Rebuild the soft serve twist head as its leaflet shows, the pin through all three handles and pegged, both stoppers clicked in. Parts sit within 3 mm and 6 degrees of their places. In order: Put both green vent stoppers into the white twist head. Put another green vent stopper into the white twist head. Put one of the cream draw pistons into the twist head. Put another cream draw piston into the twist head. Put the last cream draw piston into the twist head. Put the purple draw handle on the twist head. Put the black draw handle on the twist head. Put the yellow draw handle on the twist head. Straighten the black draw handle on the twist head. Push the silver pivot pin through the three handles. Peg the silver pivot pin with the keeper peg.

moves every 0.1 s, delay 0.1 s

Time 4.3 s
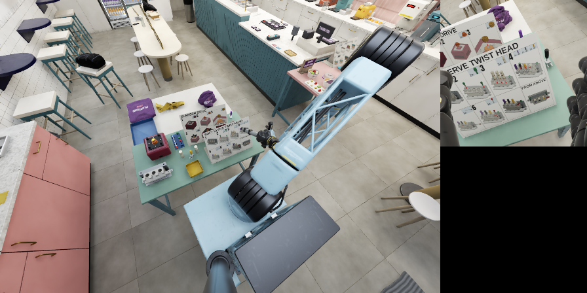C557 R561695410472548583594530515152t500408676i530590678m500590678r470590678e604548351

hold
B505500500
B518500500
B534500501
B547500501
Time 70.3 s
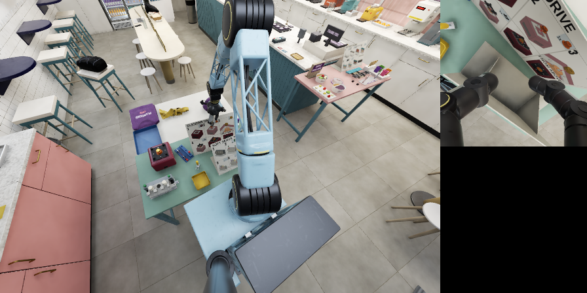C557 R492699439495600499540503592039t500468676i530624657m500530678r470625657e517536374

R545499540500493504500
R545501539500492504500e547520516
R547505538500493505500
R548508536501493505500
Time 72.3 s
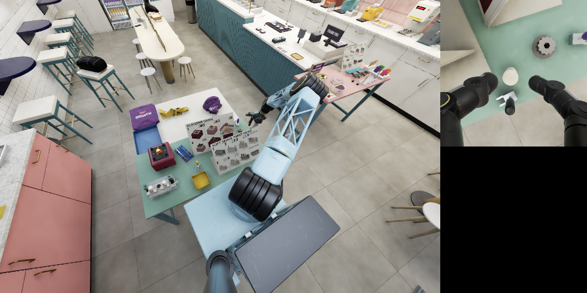C557 R569751464465594500501500600039t500468676i530624657m500530678r470625657e595600387

R500500500
hold
hold
hold
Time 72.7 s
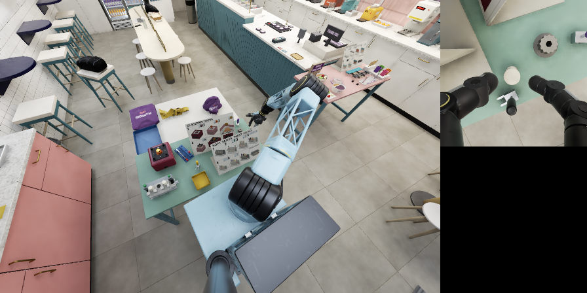C557 R569752464465594500501500600039t500468676i530624657m500530678r470625657e596601387

R499508500t500501500
R498517499
R498524498
R499523499
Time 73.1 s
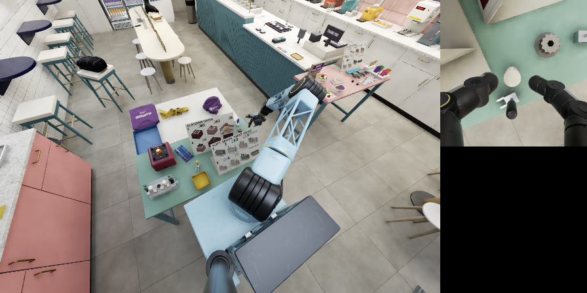C557 R569756464465594500501500600039t500468676i530624657m500530678r470625657e596603388

R500519500
R500514500
R499508500
hold
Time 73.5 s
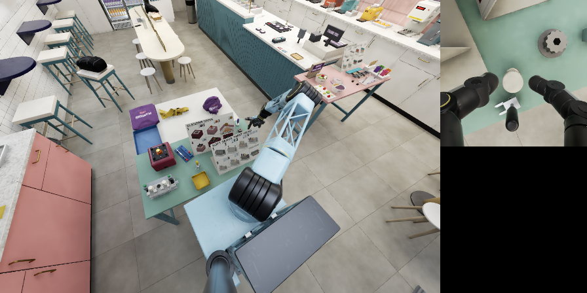C557 R569764464465594500501500600038t500468676i530624657m500530678r470625657e595610389

hold
hold
Rt500503500m500496500
Rt500505500m500494500
hold
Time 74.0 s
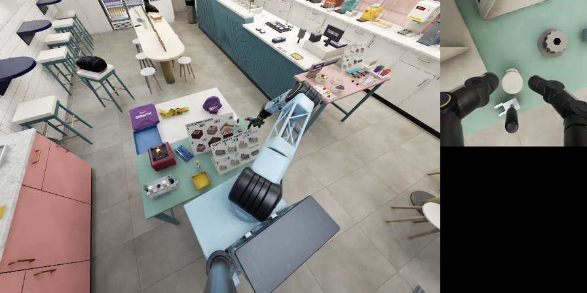C557 R569764464465594500501500600036t500470676i530624657m500528678r470625657e595610389

Rt500505500m500494500
Rt500505500m500494500
Rt500505500
Rt500505499m500491497
Rt500515494i500497503m500475489r500496503
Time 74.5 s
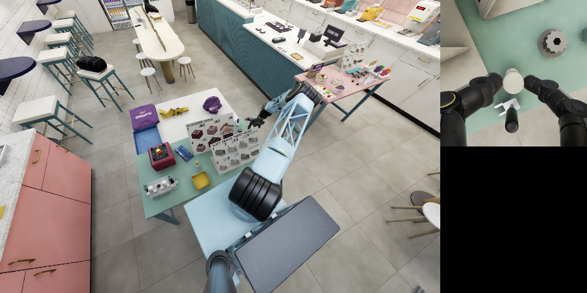C557 R569764464465594500501500600025t500475676i530624657m500523679r470625657e595610389

Rt500523490i500492506m500464481r500492507
Rt500520492i500491508m500470486r500492506
Ri500492506r500492506
Ri500492506m500471487r500492506
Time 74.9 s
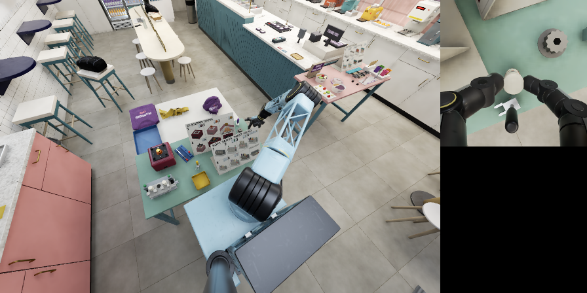C557 R569764464465594500501500600021t500476675i530618663m500521678r470618663e595610389

Ri500492505r500492505
R500498500t500518493i500492505r500492505
R499490500i500492505m500471488r500492505
R497480502i500492505r500492505
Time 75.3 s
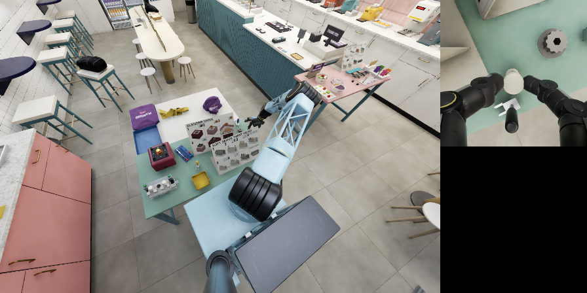C557 R569764464465594500501500600021t500476675i530608669m500521678r470608670e595610389

R493468506i500492504m500472488r500492504e498477498
R489459509500499500500i500495502e494470498
R485452510e491463497
R481448508500498500500t500517494i500496502m500473489r500496502e488460497
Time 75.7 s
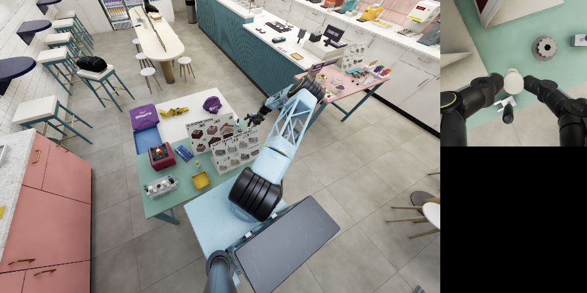C557 R566750467466594500500500600021t500476675i530598675m500521678r470598675e593597388

R477447504500498500500e487459496
R474447501499497500500t500516494m500474489e485459495
R471449496499497500500e485459493
R467452493499497500500e485460492
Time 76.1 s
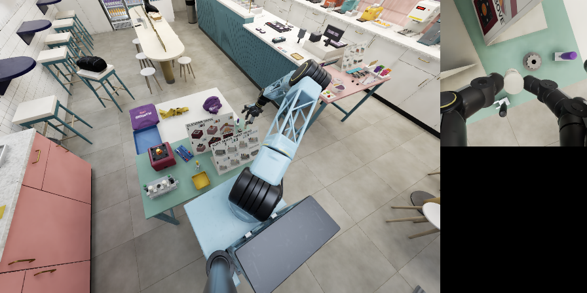C557 R556729468466594500497500600021t500476675i530595676m500521678r470595676e587580386

R464455488500497500500m500475489
R463457485500496500500
R462461480499496500500
R460464477499497500500
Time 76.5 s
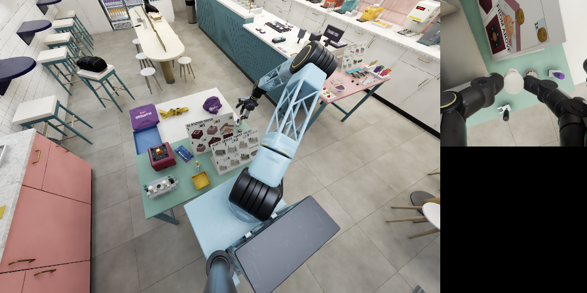C557 R542711463467594499493499600021t500476675i530595677m500521678r470595677e580564382

R458468474499497500500
R457471472499497500500
R457475469499497500500
R456478467499496501500
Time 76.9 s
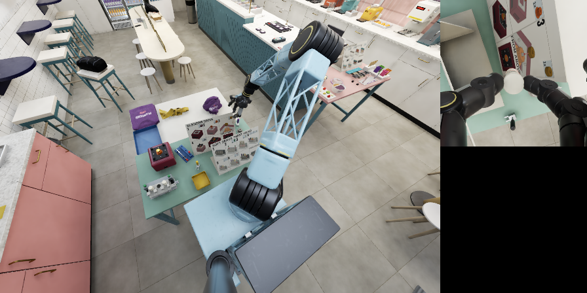C557 R525698453467594497489500599021t500476675i530595677m500521678r470595677e571549376

R457481466500496501500e485476486
R457483465500497500500e483478487
R456485464499497500500e481479488
R456487463499497500500
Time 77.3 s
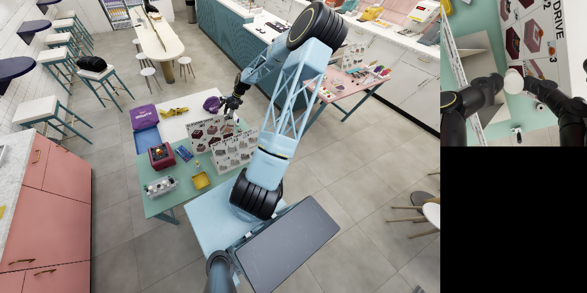C557 R507691439467594496485499599021t500476675i530595677m500521678r470595677e563539371

R456490463499496501500
R457492462499496501500
R457494462500497500500
R457496461500497500500
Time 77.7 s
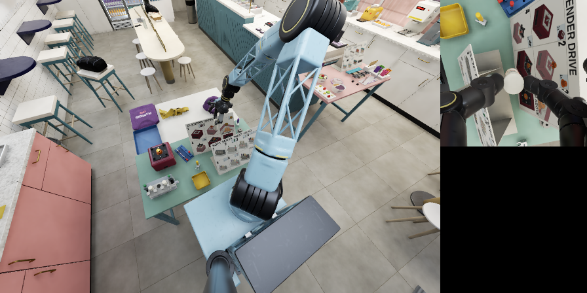C557 R489687424467594494480500598021t500476675i530595677m500521678r470595677e554532367

R456498460499497500500
R457499460499497500500
R458501461500497500500
R457502460500496501500
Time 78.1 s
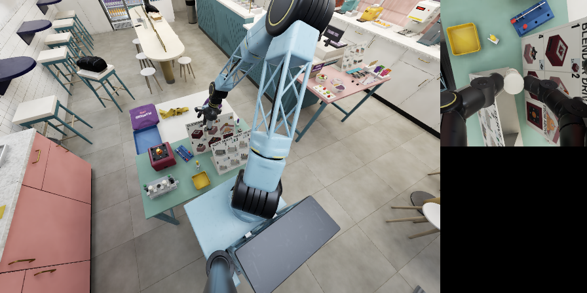C557 R474686410468594492477500597021t500476675i530595677m500521678r470595677e545529365

R457504460500496501500
R458505460500497500500
R459507461500497500500
R458509460500497500500
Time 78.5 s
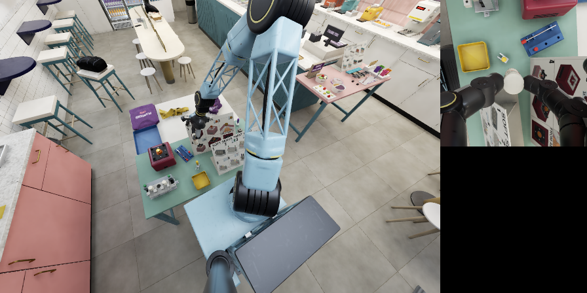C557 R457688394468594491472500596021t500476675i530595677m500521678r470595677e532526364

R459511460499497501500
R459512461499497501500
R459514462500497500500
R459515461500497500500
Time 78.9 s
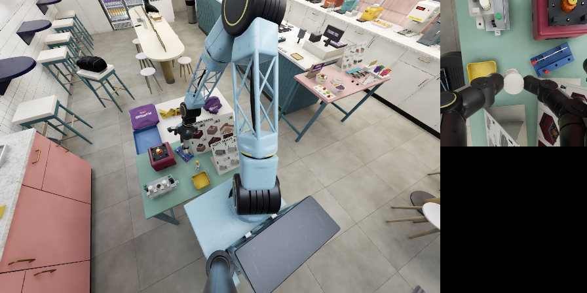C557 R440692378468594489468500595021t500476675i530595677m500521678r470595677e517527365

R459518461500497500500
R460519463500497501500
R461521465500496501500
R461523465
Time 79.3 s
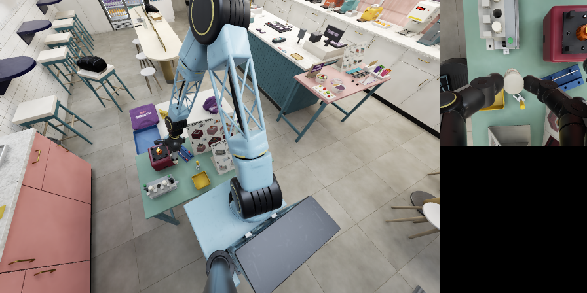C557 R423699363469594488464500593021t500476675i530595677m500521678r470595677e497531364

R461526466500497500500
R461528467501497500500
R463532469
R464534472501498501500
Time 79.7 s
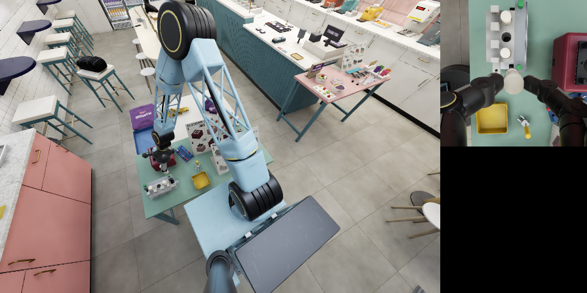C557 R405712348469594486459500591021t500476675i530595677m500521678r470595677e471542361

R468535475
R471533480
R478528486
R485522490
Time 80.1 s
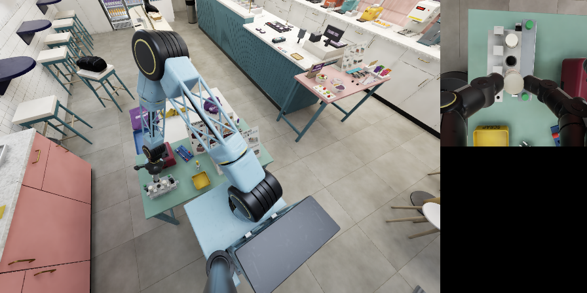C557 R393724339469594486458500591021t500476675i530595677m500521678r470595677e457552359

R492512495
hold
hold
hold
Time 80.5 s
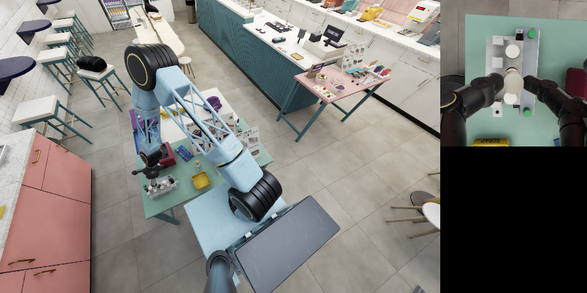C557 R389731336469594486458500591021t500476675i530595677m500521678r470595677e451557358

hold
R501501499501500501500
R502503498
R502507498501500501500
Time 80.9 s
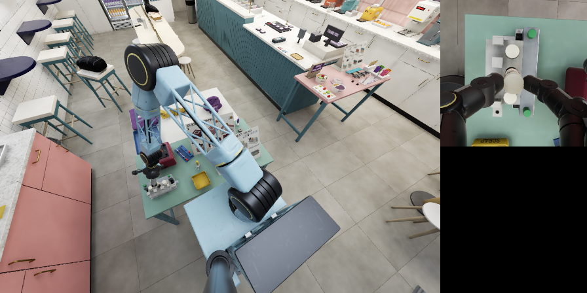C557 R389731336468594487458499591021t500476675i530595677m500521678r470595677e451558358

R501510499
R500512500
R500512500
R500510500
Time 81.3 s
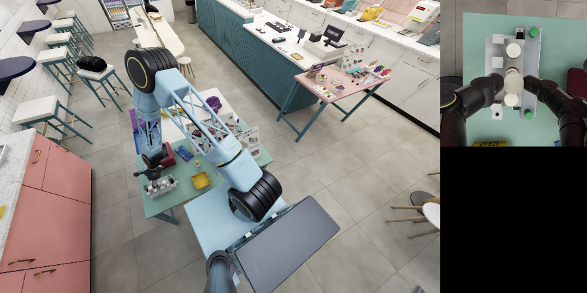C557 R390734336468594487458498591021t500476675i530595677m500521678r470595677e450561359

R500510500
R500512500
R501516500
R500519500
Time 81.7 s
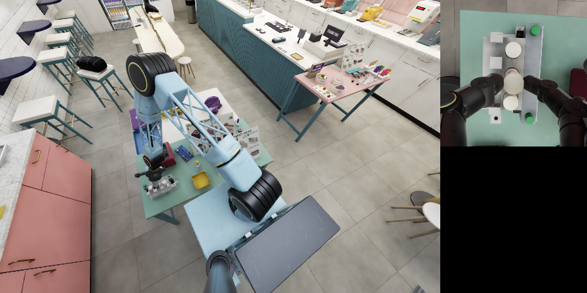C557 R389739336468594487458498591021t500476675i530595677m500521678r470595677e448565361

R500522500
R500522500
R501521500
R501516500
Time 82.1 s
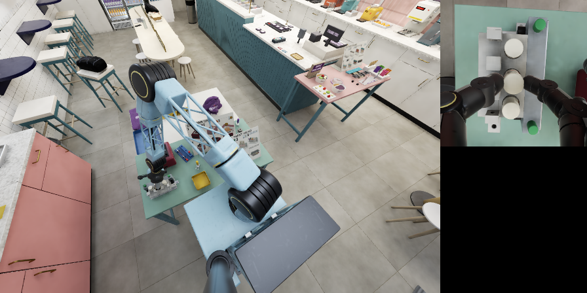C557 R389748336468594487458498591021t500476675i530595677m500521678r470595677e445573363

R500512500
R500507500
R501504500
hold
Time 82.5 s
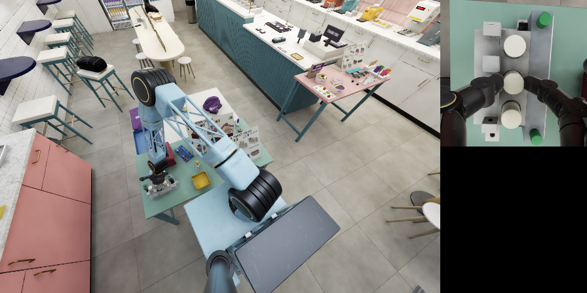C557 R389753336468594487458498591021t500476675i530595677m500521678r470595677e443578364

hold
R500500500
hold
hold
Rt500508497m500487495
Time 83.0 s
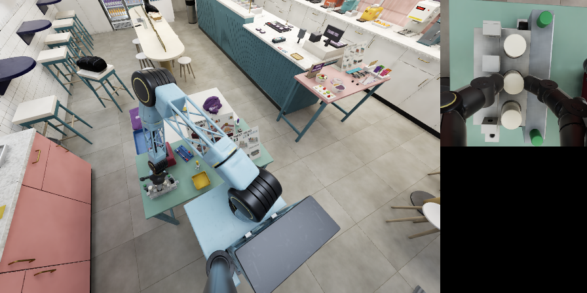C557 R389753336468594487458498591023t500476675i530595677m500522678r470595677e443578364

Rt500501500m500499500
Rt500499500m500501500
R500499500
R501489501t500499500
R504478505t500499500m500500499
R514472515t500495500i500502499m500504500r500502499
R525474526500501500500t500494500i500515491m500507500r500516491
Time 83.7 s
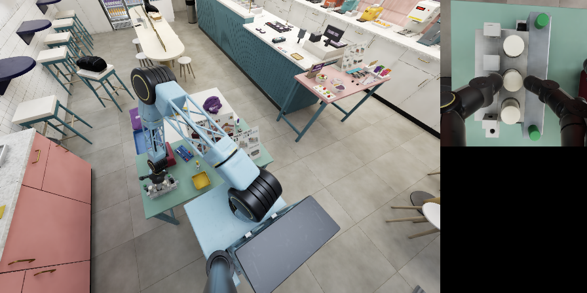C557 R390749336468594488458498591025t500474676i530595677m500523678r470595677e445574364

R533477535500503499500i500517491r500519489
R536479539500505499500i500516490r500519488
R537480540500506498500i500515489r500515489
R538481540499508498500i500513490r500512491
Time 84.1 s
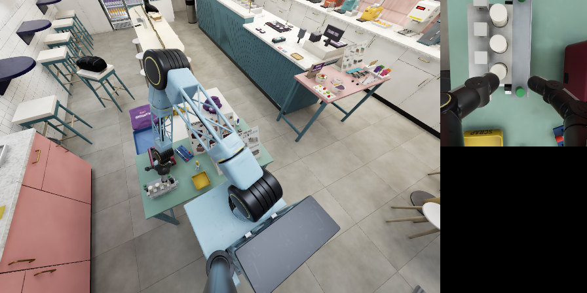C557 R404738351468594490463497593037t500469676i530612667m500529678r470614665e463562372

R537482540499510498500
R538483540499511498500i500505496r500504497
R537483540500511497500r500501499
R537482540500511497500
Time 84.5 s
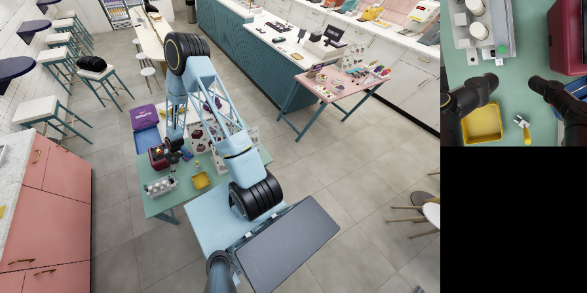C557 R419731367469595493476499597038t500469676i530624658m500530678r470624657e479554377

R538483540500511498500i500502498
R538484540500511498500r500502498
R538484541500511498500
R537484540500512498500i500503497
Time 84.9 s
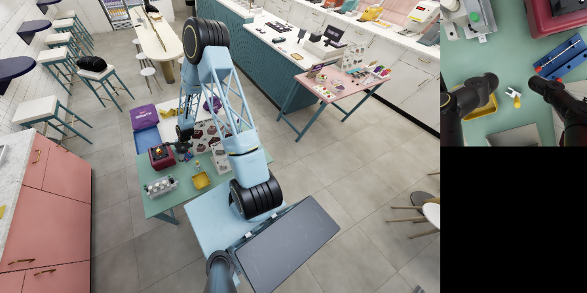C557 R434724383471596498491500600038t500468676i530622659m500530678r470623659e494548378

R537485541501512499500
R538486541501511499500
R539486541501511499500
R539486541500511499500
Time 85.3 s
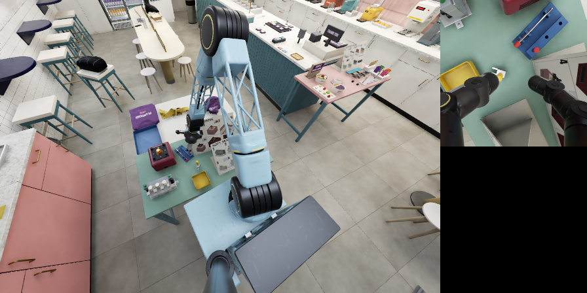C557 R450718400473596503508499600038t500468676i530622659m500530678r470623659e507543378

R538487540500512499500
R538487541501512499500e528494499
R538488541501511499500e527495499
R539488541501511500500
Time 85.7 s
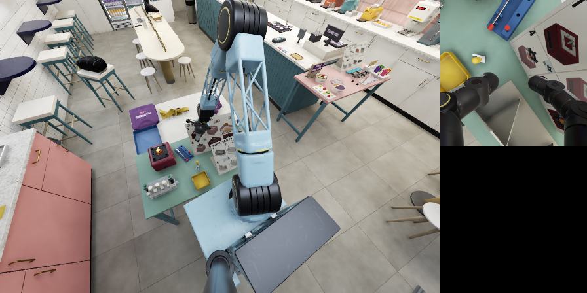C557 R466713416475596508524498597038t500468676i530622659m500530678r470623659e520540378

R539489541501511500500
R539490541501512500500
R538491541501512500500
R538491542501512500500
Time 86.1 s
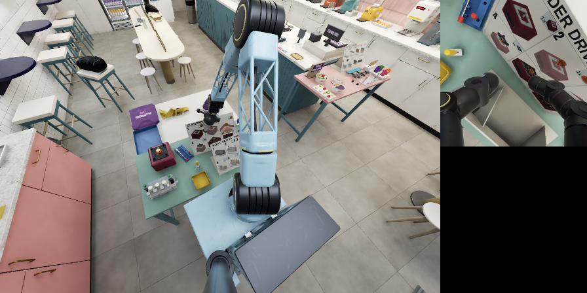C557 R479709431476596512537498593038t500468676i530622659m500530678r470623659e527540378

R539492542501511500500
R539493542501511500500
R539495541501511501500
R539495542502512501500
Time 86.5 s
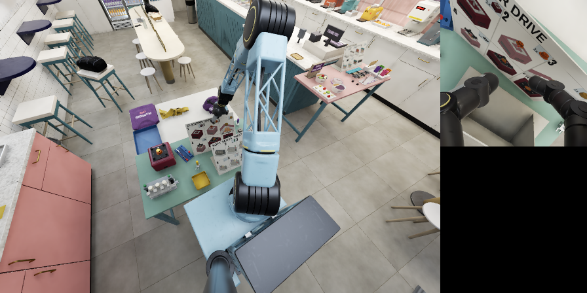C557 R497705450478596517553497585038t500468676i530622659m500530678r470623659e536542380

R539497542502512501500
R539498542502511501500
R539501542502511501500
R540502542502512501500
